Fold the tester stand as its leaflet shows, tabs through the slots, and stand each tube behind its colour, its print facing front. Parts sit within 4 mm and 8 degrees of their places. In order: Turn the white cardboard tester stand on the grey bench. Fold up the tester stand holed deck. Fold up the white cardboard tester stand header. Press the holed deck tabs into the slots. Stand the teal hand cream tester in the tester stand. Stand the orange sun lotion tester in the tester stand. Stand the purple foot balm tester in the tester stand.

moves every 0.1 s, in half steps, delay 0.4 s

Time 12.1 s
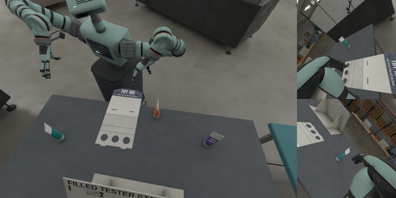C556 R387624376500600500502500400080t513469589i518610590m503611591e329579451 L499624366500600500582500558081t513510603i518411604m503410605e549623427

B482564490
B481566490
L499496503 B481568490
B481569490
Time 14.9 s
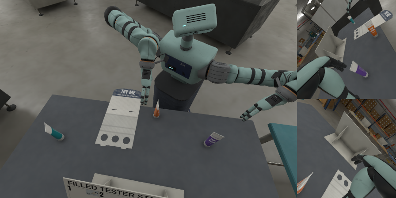C556 R503625342502600500481500402080t512471591i518607593m503608593e460580425 L614624318500600500589500545081t513510603i518411604m503410605e675623369

R462528474493536493500t500499499i500498502m500497503
R464530473493536493500m500498502
R464530473493536493500t500502502m500498502
R462530474491536494500
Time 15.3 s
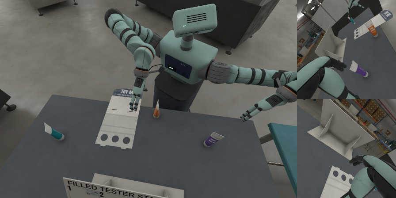C556 R495632336508600496456500410080t512478596i518600597m503603597e461581422 L615624318500600500589500545081t513510603i518411604m503410605e675623369

R462528474491538494500t500501501
R462528474491536494500t500502501i500498501m500499500
R462528474491536496500t500510504i500492504m500495502
R464530473489536498500t500501501i501500500m501500500
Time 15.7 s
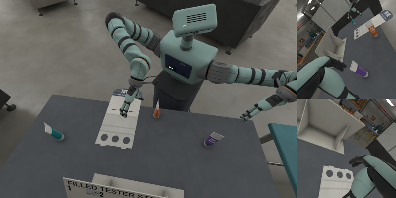C556 R487639329512599488433500425080t513478597i518599598m503600599e462583418 L615624318500600500589500545081t513510603i518411604m503410605e675623369

R464530473489536498500i500502499m500501500
R465528475489536498500
R465530475489536498500
R464530473490536499500
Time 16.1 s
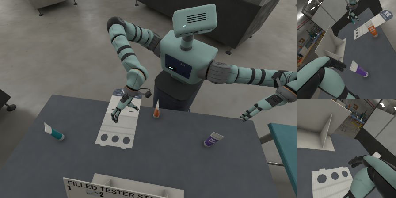C556 R480645323512597480417499444080t512481598i518597600m503598600e464586412 L615624318500600500589500545081t513510603i518411604m503410605e675623369

R464534473490536499500
R465540475488536500500
R468552475488534500500
R472564478491530501500e529552453
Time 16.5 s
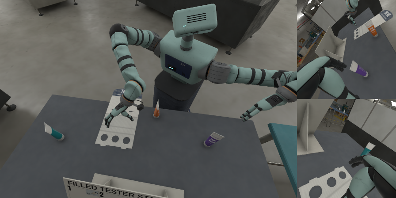C556 R472653316508595470405498469080t513481599i518598599m503599600e468590405 L615624318500600500589500545081t513510603i518411604m503410605e675623369

R483564487494520502500
R494554499
R498530504
hold
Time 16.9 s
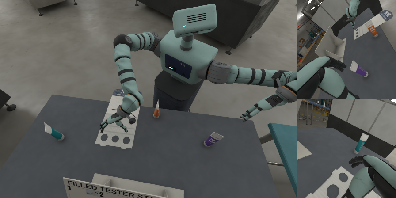C556 R463665309498592461400497499080t512480598i518598599m503599600e472598397 L615624318500600500589500545081t513510603i518411604m503410605e675623369

hold
hold
hold
hold
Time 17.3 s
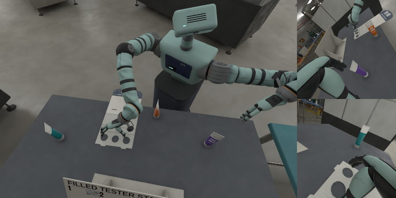C556 R461674307495591460400497505080t512480598i518598599m503599600e475606392 L615624318500600500589500545081t513510603i518411604m503410605e675623369

R501496502
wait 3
R501514502
R500532500
R500534500
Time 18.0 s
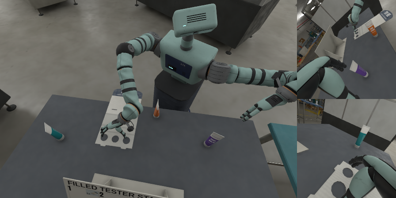C556 R461674307495591460400497505080t512480598i518598599m503599600e475606392 L615624318500600500589500545081t513510603i518411604m503410605e675623369

R501526502
R500518504
R500512504500498500500
R499504503500490500500
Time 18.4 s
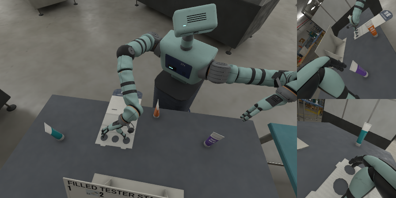C556 R461679307495591460400497505080t512480598i518598599m503599600e475608391 L615624318500600500589500545081t513510603i518411604m503410605e675623369

R498502504499480498500
R497502502499472498500
R497502499499466498500
R502502489499462498500m499498501
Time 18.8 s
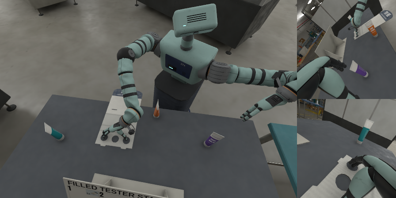C556 R462683307495591460400496504080t512480598i518598599m504600599e475611390 L615624318500600500589500545081t513510603i518411604m503410605e675623369

R508502479501460497500t499500499m499497501
R515500474501460497500m500496502e486516504
R519500474499460498500e492516498
R518500477499460498500m500495502
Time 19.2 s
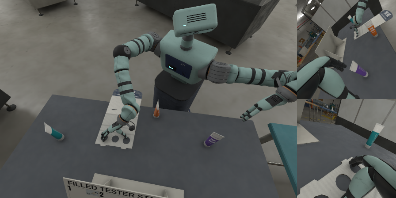C556 R462683306504591459402496482080t514480598i518598599m504601599e470610393 L615624318500600500589500545081t513510603i518411604m503410605e675623369

R516500480499462498500t501500500m500495502
R512500485499462498500
R514502491501460497500m500495502
R517502501501460497500
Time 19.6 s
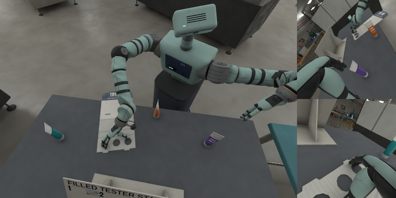C556 R465683300515592463411496454080t513480597i518598599m504601599e467612394 L615624318500600500589500545081t513510603i518411604m503410605e675623369

R524502511501462497500t499500500m499495502
R532502520501460497500t501500500
R537502529501460497500
R540502537501460497500t500499500e476502522
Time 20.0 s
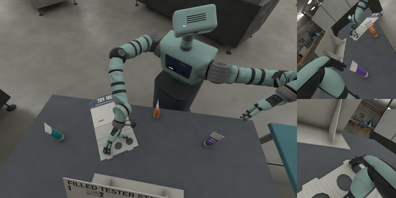C556 R468683297523592468426496433080t514480598i518598599m504600599e464616396 L615624318500600500589500545081t513510603i518411604m503410605e675623369

R538502542502460496500t498500501
R536500546503462498500t499500500m499494503
R534502547502462499500
R531502549502460499500t499500500
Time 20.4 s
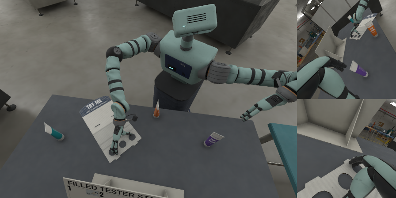C556 R475683302532592476451495413080t515480598i518598599m504600599e459617400 L615624318500600500589500545081t513510603i518411604m503410605e675623369

R527502547504462500500
R516502530504476500500t500499500m499494502
R507502515t499500500m499493502
hold
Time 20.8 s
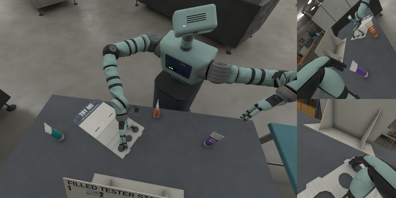C556 R482683309537592485473495404080t514480598i518598599m503600600e453618405 L615624318500600500589500545081t513510603i518411604m503410605e675623369

hold
hold
hold
Rm500493501
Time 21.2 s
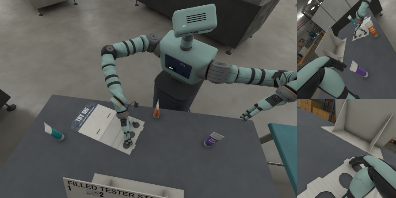C556 R485683315538592492491495401080t513480598i518598599m503600600e449622409 L615624318500600500589500545081t513510603i518411604m503410605e675623369

R503504505
R508504505 B501499500
R510502505 B503498499
R512502504t501500500m499495502 B504497499
R514502503502498499500 B504496499
R518502505 B505496498
R521502508m498497502 B506495498
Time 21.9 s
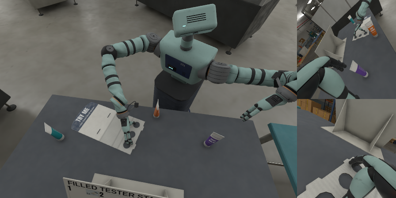C556 R486683316539592492491496401080t512480598i518598599m504598599e449622409 L615624318500600500589500545081t513510603i518411604m503410605e675623369

R524502504m498497502 B507494498
R527504505m499498502 B508493497
R529504505 B509492497
R529504505503498498500 B510492497
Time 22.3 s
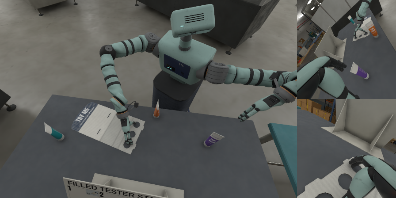C556 R486683316539592492491495401080t513480598i518598599m504597600e447621408 L611624317500600500589500545081t513510603i518411604m503410605e672623368

R532504506m498499501 B510491497
R534504505503498501500e516488485 B510491497
R536504505503498501500m497500500e520486483 B511491497
R539504506m497501500 B512490497
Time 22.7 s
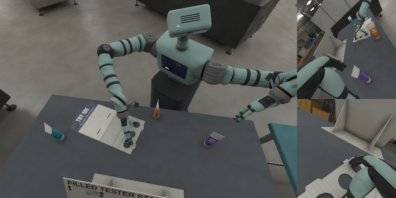C556 R486683315539592492490495401080t513480598i518598599m504597600e444619407 L606624316500600500590500544081t513510603i518411604m503410605e667623366

R539504506504498500500 B512489496
R538504507m498502500 B512489496
R538504507503498501500 B512489496
R539504506m497501500 B513489496
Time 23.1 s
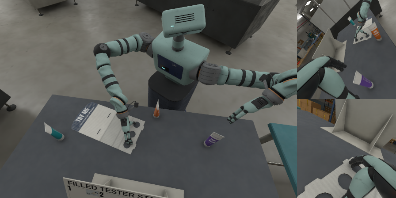C556 R485683315539592492491495401080t513480598i518598599m504597601e441616404 L600624315500600500590500543081t513510603i518411604m503410605e660623364

R541502505502498499500m497501500 B513489496
R539502506 B512489496
R539502506t499500500 B512490497
R540502508503498501500 B512490497
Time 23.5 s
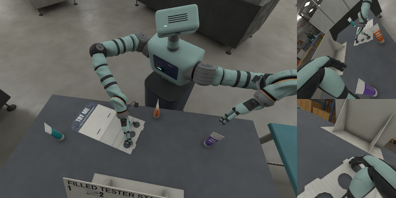C556 R485683315539592492491495401080t513480598i518598599m504599600e436614401 L590624313500600500591500542081t513510603i518411604m503410605e652623362

R539502506m498499501 B512489496
R536502505502498499500 B512490496
R532502506 B511491497
R534502505m498498501 B510491497
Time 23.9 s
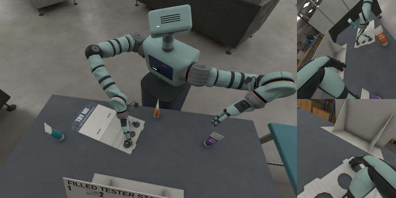C556 R485683315539592492491495401080t513480598i518598599m503600599e432615398 L582624311500600500591500541081t513510603i518411604m503410605e645623360

R534502505e518496487 B510491497
R530502507502498499500e519496486 B510492497
R528502506m499498501e514500489 B509492497
R524502504m499497501e512502490 B508493498
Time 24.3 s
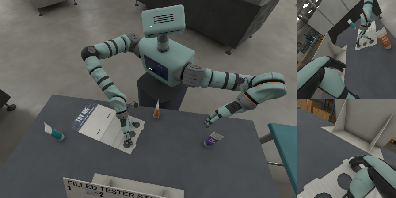C556 R485683315539592492491495401080t513480598i518598599m503600600e427616396 L574624309500600500592500540081t513510603i518411604m503410605e637623357

R520502506e512502490 B507494498
R519502504503498501500e512504490 B506495498
R517502504m498497501 B505495498
R515502505 B504496499
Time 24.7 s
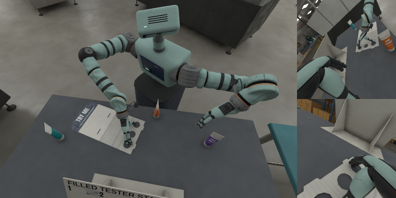C556 R485683315539592492491495401080t513480598i518598599m503600600e424615393 L567624308500600500592500539081t513510603i518411604m503410605e631623356

R510502505m498497501 B503497499
R508502505 B502498499
hold
Rm498496502
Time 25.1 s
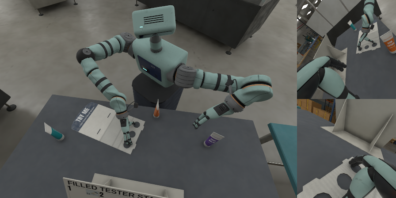C556 R485683315539592492491496400080t513480598i518598599m504600599e422616392 L563624307500600500592500539081t513510603i518411604m503410605e627623355

Rm498495502
Rm498495502
hold
Rm498494502
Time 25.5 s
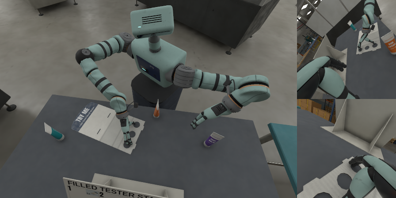C556 R485683315539592493491496400080t513480598i518598599m504600599e422616391 L561624307500600500592500539081t513510603i518411604m503410605e625623354

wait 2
R503500505
R506502510502498499500m498494502
R512502526502484499500m498493502
R515502543503468501500m499493502
R514502553503462501500
R512504556503462501500
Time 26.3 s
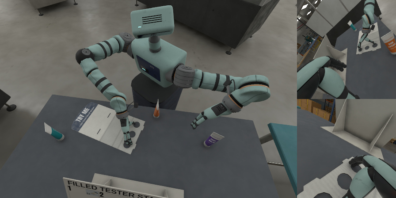C556 R485683315539592492491496401080t513480598i518598599m503600599e422616391 L561624307500600500592500539081t513510603i518411604m503410605e625623354

R509504556503462501500m500494502
R505502556503462501500t500499500
R503502557504460502500
R499504558504460502500m501494502
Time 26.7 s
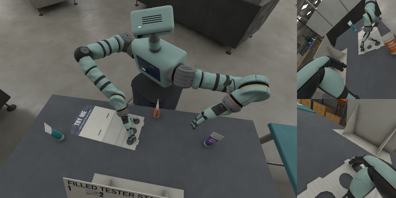C556 R488683322539592499510495401080t513480598i518598599m502599599e420614394 L561624307500600500592500539081t513510603i518411604m503410605e625623354

R494504558503460501500
R489502557503460501500
R488502555503460501500m500494503
R484502553503460501500t499500499
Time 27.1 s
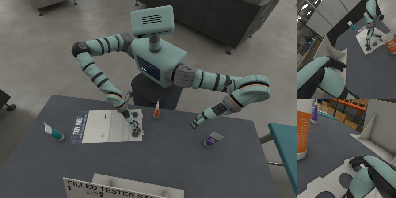C556 R488683334536593510537496407080t513480598i518598599m502599599e416611397 L561624307500600500592500539081t513510603i518411604m503410605e625623354

R478502552503460501500
R475502551501460502500m499494502
R471504547502462503500
R467504545502462503500
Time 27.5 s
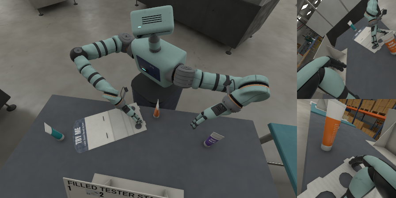C556 R486683345531593520562496422080t513480598i518598599m504598600e407624404 L561624307500600500592500539081t513510603i518411604m503410605e625623354

R457502541501460502500t501500500
R445502532502464503500
R430502509m499493502
R424502489502498503500t499500500e491496515
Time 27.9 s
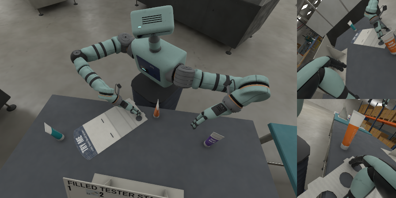C556 R482683354525593526580495440080t513480598i518598599m504599600e403631409 L561624307500600500592500539081t513510603i518411604m503410605e625623354

R445502485499498503500
R474500488499490503500m497494502
R491490494m497495502
R497478499m497496502
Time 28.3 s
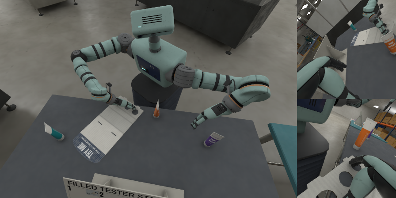C556 R471683361517594531592496462080t514480598i518598599m504599600e400634414 L561624307500600500592500539081t513510603i518411604m503410605e625623354

R499456503m499500500
R499444503499498503500m501504498
R500462504m501505498
R501486502500500500500
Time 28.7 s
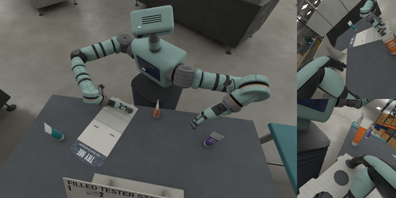C556 R462683358516594531594495466080t513480598i518598599m504597600e400634414 L561624307500600500592500539081t513510603i518411604m503410605e625623354

R499496503
R499498503
hold
hold
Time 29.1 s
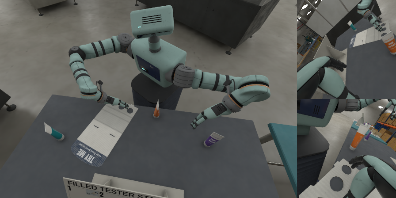C556 R461674358514594531594497466080t513480598i518598599m503597600e400628414 L561624307500600500592500539081t513510603i518411604m503410605e625623354

Rt504502502i500502499m501501500
Rt526518505i501507496m501505499
Rt548544498i503515490m500514497
Rt550569481i504517487m500522492
Rt524582465m500524487
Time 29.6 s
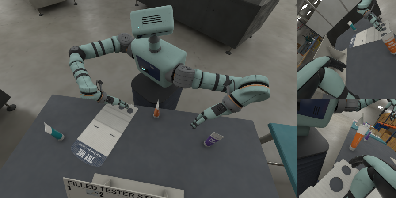C556 R461674357514594531594497466080t513480598i518598599m503599600e400628414 L561624307500600500592500539081t513510603i518411604m503410605e625623354

Rt492571464i502507494
Rt479545476i501505495m500508493
Rt481522488m500503497
Rt490507497
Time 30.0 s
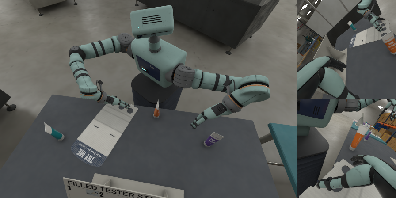C556 R461674357514594531594497466080t558515598i520611590m503612597e400628414 L561624307500600500592500539081t513510603i518411604m503410605e625623354

Rt495503500i501500500 Lm500501500
Li498500500m500513500
Li497500500m500540488
Ri500500499 Li496500500m501547471
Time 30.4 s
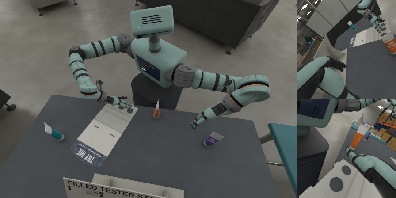C556 R461674357514594531594497466026t552585563i522619583m504628586e400628414 L561624307500600500592500539081t513510603i518411604m503410605e625623354

Li497500500m502537460
Li498500500m502517468
Ri500503496
hold
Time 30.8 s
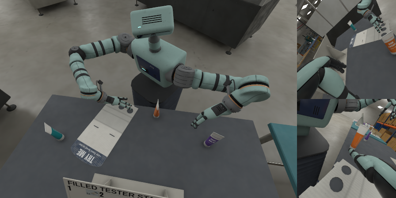C556 R461674357514594531594497466024t547587563i523619584m504629586e400628414 L561624307500600500592500539079t513510603i516411604m503426604e625623354

Lm500501498
R492486503498502501500 L483492511t500495501i500505501
R481470503495504503500 L453484527t500491500i499510498
R460464504488508507500i500499500 L426478537498500501500t500488496i500511496
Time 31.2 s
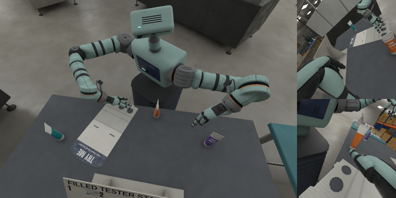C556 R461674357514594531594497466023t547587563i522617586m504629586e400628414 L561624307500600500592500539061t513511603i513411604m505463565e625623354

R438474506481514512500i500502497e480472548 L409476539499500503500t500487489i500512489e478470450
R427484504479518516500 L398480533t500488487i500511488e468464435
R423488501480518517500 L395488521499500503500t500492494i500504497e457460428
R424488503480516517500 L394496508t500492500i501508498m500500498
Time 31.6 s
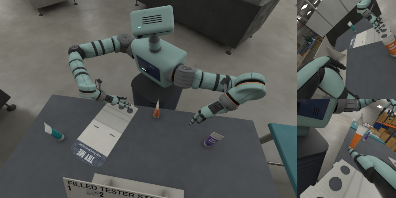C556 R459671357513595529594498465024t547587563i522618584m504629586e399627416 L557622309500600500592500539053t513506604i513417605m505464563e624621353

R426490502480518517500 L394502496500498504500t500498498i500501498m500500499
R426494502480518520500 L394506486t500496498i500505498
R425500505481518519500 L397512480498500504500t501490496i501508497m500500498
R428512503484516520500 L399516474t500502498i500498499m500500501
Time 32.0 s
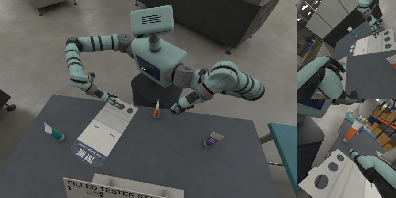C556 R444667357505599514589502454023t547587563i522618585m504629586e394621428 L535619316500600499592500539031t513491593i513431594m505464563e618613340

R434528501484514520500 L399518471
R453538501488512515500 L398522477498500504500e415484447
R479542501 L398528489498498504500e415488455
R495532503 L403532507498498504500
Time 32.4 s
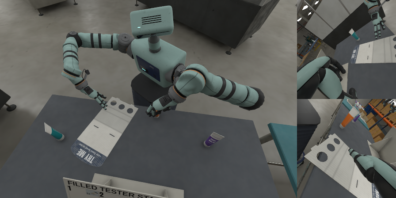C556 R427667357493600499581506441023t547587563i522618585m504629586e392620439 L512621313499600500592501540023t513486592i513436593m505464561e602606323

R500516504 L408538527498498504500
L419538548496498505500
L432540569
L445542582499500506500
